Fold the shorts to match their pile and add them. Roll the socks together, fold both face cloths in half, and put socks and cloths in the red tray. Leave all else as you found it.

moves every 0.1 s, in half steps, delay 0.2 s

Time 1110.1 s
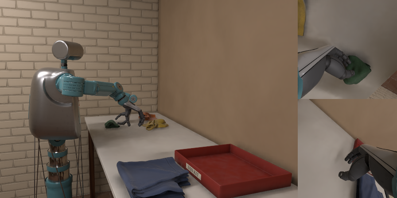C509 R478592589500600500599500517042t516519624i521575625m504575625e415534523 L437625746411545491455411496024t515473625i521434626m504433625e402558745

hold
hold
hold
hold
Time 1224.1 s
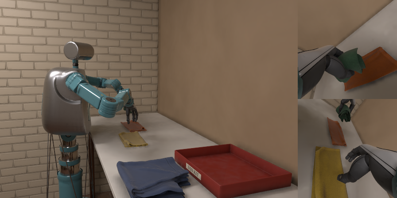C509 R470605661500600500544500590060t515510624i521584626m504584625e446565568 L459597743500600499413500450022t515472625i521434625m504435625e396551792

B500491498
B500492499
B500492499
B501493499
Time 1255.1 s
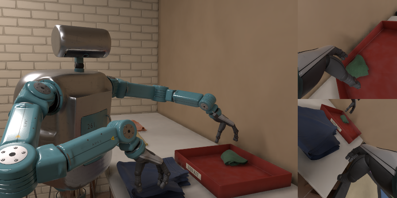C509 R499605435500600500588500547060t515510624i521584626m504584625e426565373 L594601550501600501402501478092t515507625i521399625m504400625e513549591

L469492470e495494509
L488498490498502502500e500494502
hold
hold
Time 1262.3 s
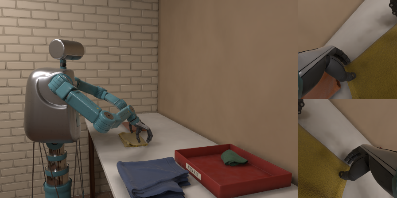C509 R491631636500600500597500526039t515520624i521574625m504574625e442583560 L476631691500600500403500474040t515481624i521426625m504425625e403566738

L500500500
hold
hold
L502500498
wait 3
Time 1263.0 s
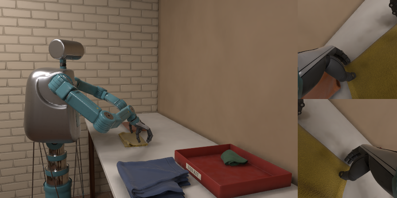C509 R491631636500600500597500526039t515520624i521574625m504574625e442583560 L476631691500600500403500474040t515481624i521426625m504425625e403566737

R500502500
R500504500 L500504500
R500506500 L500506500
R500508500 L500508500
R500508500 L500508500
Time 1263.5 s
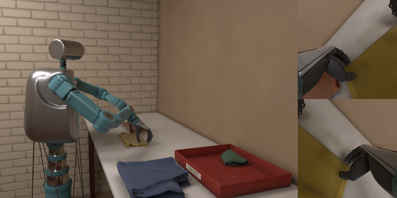C509 R491632636500600500597500526039t515520624i521574625m504574625e441583560 L476632691500600500403500474040t515481624i521426625m504425625e403567737

R500508500 L500508500
R500508500 L500506500
R500508500 L500506500
R500508500 L500508500
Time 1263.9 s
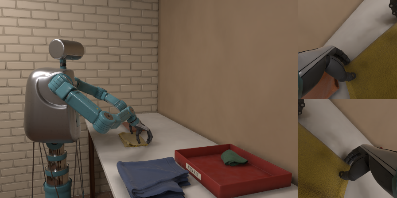C509 R491633636500600500597500526040t515519624i521574625m504574625e441584561 L476633691500600500403500474040t515481624i521426625m504425625e403567737

R500510500 Lt500499500
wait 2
R500508498t501502501i500497500m500497500 Lt501497500i500503500m500502500
Rt501504500i500495500m500495500 Lt501495500i500505500m500505500
Rt501505500i500495500m500495500
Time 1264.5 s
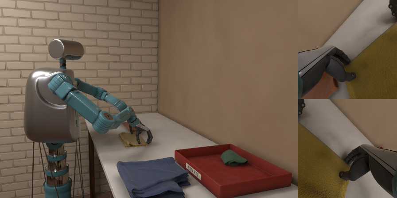C509 R491634636500600500597500526040t514519624i521574625m504574625e441584561 L476633691500600500403500474040t515481624i521426625m504426625e403567737

Rt501505500i500495500m500495500 Li500505500m500505500
Ri500495500m500495500 L500508502t500496500i500505500m500505500
Rt501500500i500495500m500495500 Lt500496500i500505500
Ri500495500m500495500 Lt500495500i500505500m500505500
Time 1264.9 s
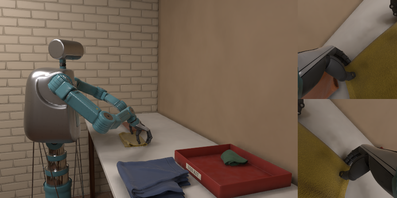C509 R490634636500600500597500526032t514521624i521568625m504568625e441584561 L476633691500600500403500474032t515479624i521432625m504431625e403567737

Ri500495500m500494500 L502506502i500505500m500505500
Ri500495500m500494500 Lt500499500i500505500m500505500
Ri500494500m500494500 Li500505500m500505500
Ri500494500m500494500 L500508502i500505500m500505500
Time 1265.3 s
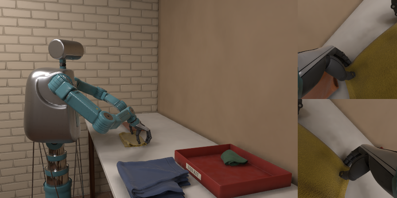C509 R491634636500600500597500526027t515520624i521562626m504561626e441584561 L476633691500600500403500474025t515477625i521438625m504437625e403567737

Ri500494500m500494500 Li500506500m500505500
Ri500494499m500494499 Li500506500m500505500
Ri500493499m500494499 L500506502i500506500m500505500
Ri500494499m500494499 Li500507499m500505500
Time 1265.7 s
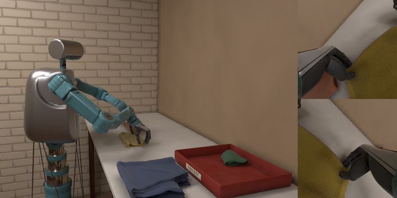C509 R491634636500600500597500526020t515520624i521555626m504554626e441584561 L476633691500600500403500474020t514478624i521444626m505443625e403567737

Ri500495499m500495500 Li500507499m500505500
Rt501508499i500497499m500499499 L500508502m500506500
Rt502520496i499491496m500496497 Li500504499m500506500
R500510498t503531491i498484492m501492495 L498508500t501485497i499507497m500504497
